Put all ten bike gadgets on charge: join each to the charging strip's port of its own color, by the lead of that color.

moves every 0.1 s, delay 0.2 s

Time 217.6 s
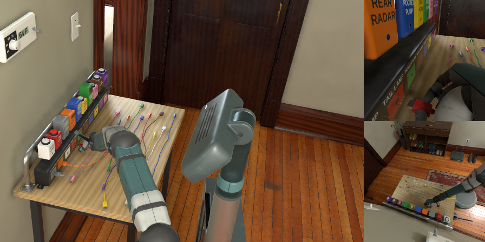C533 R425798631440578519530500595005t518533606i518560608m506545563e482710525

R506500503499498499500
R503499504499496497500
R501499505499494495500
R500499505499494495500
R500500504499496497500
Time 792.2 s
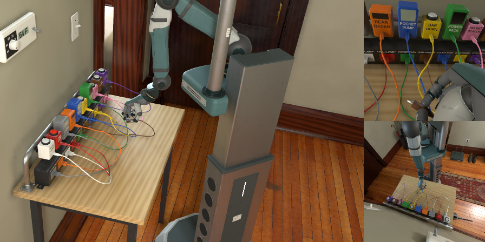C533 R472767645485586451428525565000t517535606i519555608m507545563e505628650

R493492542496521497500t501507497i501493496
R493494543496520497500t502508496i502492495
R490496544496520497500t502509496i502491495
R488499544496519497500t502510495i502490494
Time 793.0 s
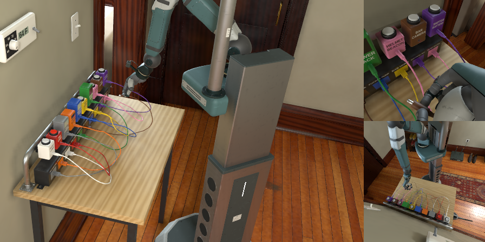C533 R462762684465581453476541588000t518535606i519555608m507545563e513623673

R482515541496515498500
R480519534497512498500i501489493
R475520523498508499500
R474516512
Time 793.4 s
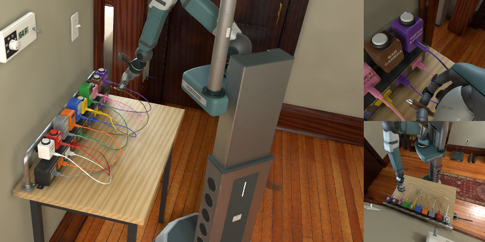C533 R454765703458579456497548588000t518535606i521555608m507545563e512629682

R479510504
R486505500501500500500t502510496i502491495
R493502497t501506497i501494496m500501499
Rt501505498i501495497
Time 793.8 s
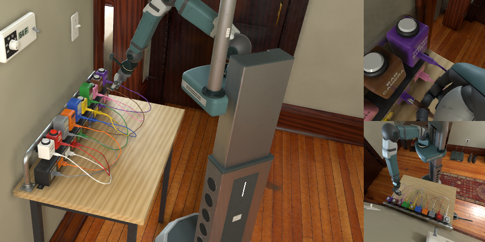C533 R444772711456578456503550586000t518535606i519555608m507545563e508639685

hold
hold
hold
hold
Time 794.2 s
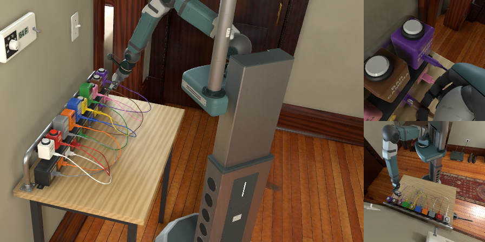C533 R442772712455578456503550586000t518535606i519555608m507545562e508640686

R498501496
R497501497
hold
hold
hold
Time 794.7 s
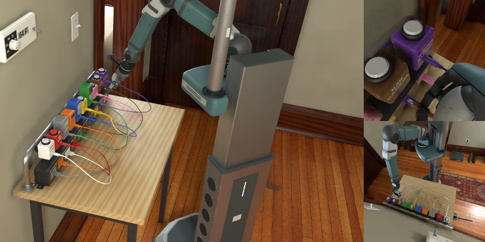C533 R442773712455578456503550586000t518535606i519555608m507546562e508640686

hold
R499500495500501499500
R499500496499502497500
R498500497497503495500
R498501498496504494500
R498501497497503494500
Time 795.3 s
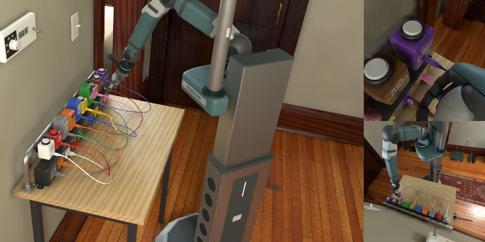C533 R442772712457578455506552585000t518535606i519555608m507546562e508640686

R498500497498502496500
hold
R499500496500501499500
hold
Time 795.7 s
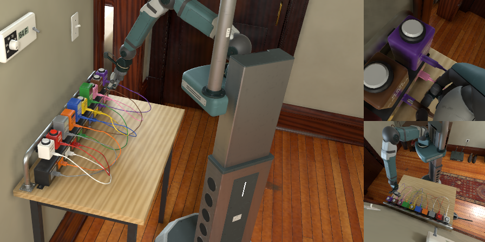C533 R442773713460579453512555583000t518535606i519555608m507546562e507642686

hold
hold
hold
R500500497
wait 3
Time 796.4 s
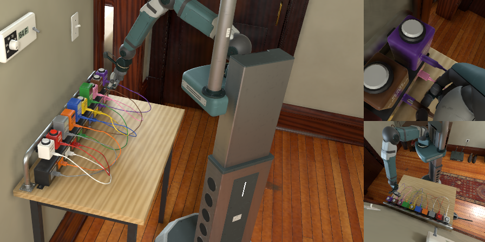C533 R442773713460579453513555582000t518535606i519555608m507546562e507642686

R496500497
R493500498
R491500498500500499500
R492501498
R493500498
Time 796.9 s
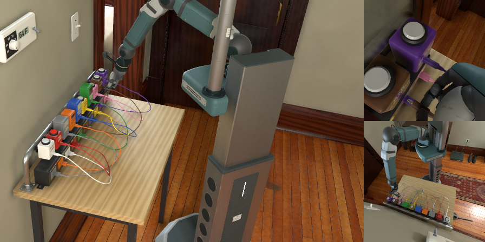C533 R440773713460579453513555582000t518535606i519555608m507546562e507642686

R495500497
R496499498
R496498498t502506498i501493496m500500501
Rt502507497
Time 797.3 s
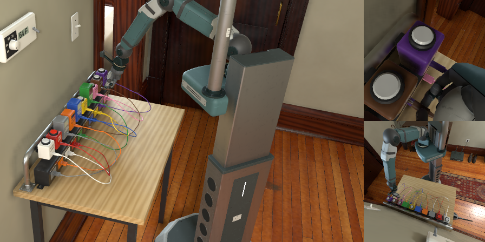C533 R438773714461579453513556582000t517535606i519555608m507546562e506644686

Rt503508497i502491495
R497500497t502509496i502490494
Rt502510495i502489493
R497500497501501500500t503513493i503487491
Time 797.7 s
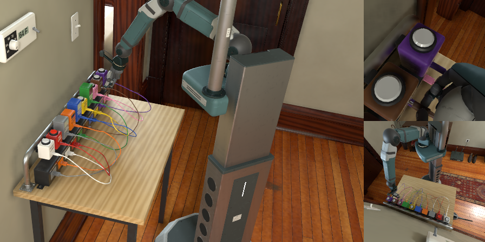C533 R438772714461579453513556582000t517535606i519555608m507545563e506644686

R497500497500503500500t504520488i504480485m500499501
R496499496500504500500t505523485i503477480m500499500
R494500497500503500500t505524484i505477481
R490500498
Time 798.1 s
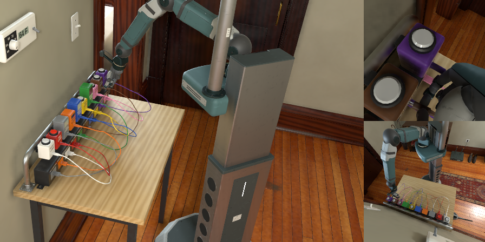C533 R437772714460579453515556581000t517536606i519555608m507545563e506644686

R488499498
R488498498
hold
hold
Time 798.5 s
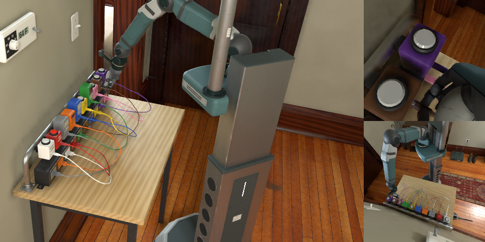C533 R436772714459578453517557580000t516536606i519555608m507545563e506645686

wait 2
R493499498
R496499497
R498499496
R500499496501501500500
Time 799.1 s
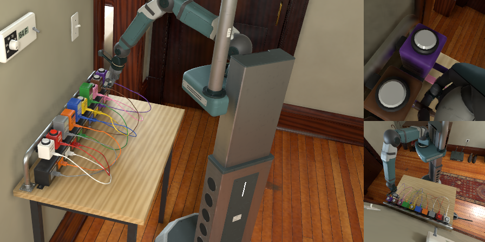C533 R436772714459578453517557580000t515537606i519555608m507545563e506645686

R500498496
hold
hold
R499499497
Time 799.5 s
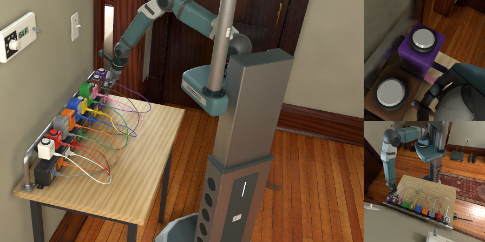C533 R436772714458578453517557580000t517537606i519555609m507545563e506644686

hold
hold
Rt502513493i503487492
Rt501500500i500499500
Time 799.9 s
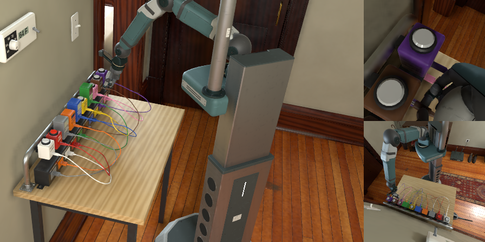C533 R436772714458578453517557580000t517537606i519555609m507545563e506644686

Rt500498500i500502500
Rt500496501i499504500
Rt500494501i499507499m500499503
Rm500500506
Rt501499499i500503499m500499507
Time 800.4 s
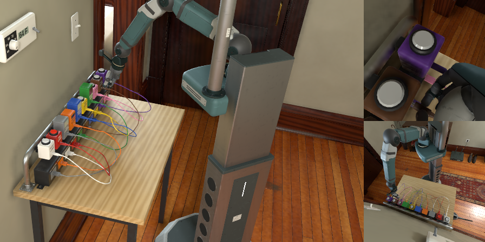C533 R436772714458578454517557580003t517533607i518559609m507544563e506644686

Rm500500506
Rm500500505
hold
R500500495
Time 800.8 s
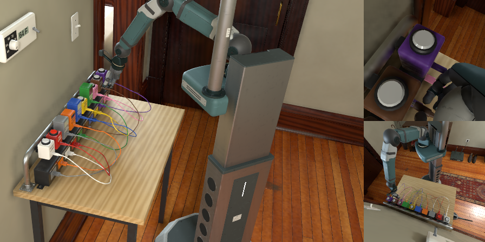C533 R436772714458578454517557580007t517531606i518563608m507543571e506644686

R501501494
R501502494m500500501
R502502494
R502501494
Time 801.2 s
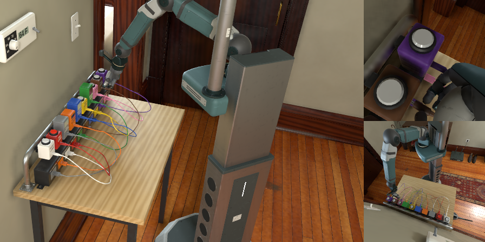C533 R437772714458578453517557580007t517531606i518563608m507544573e506644686

hold
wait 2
R499499495t500505500i500495500
hold
Ri501495500
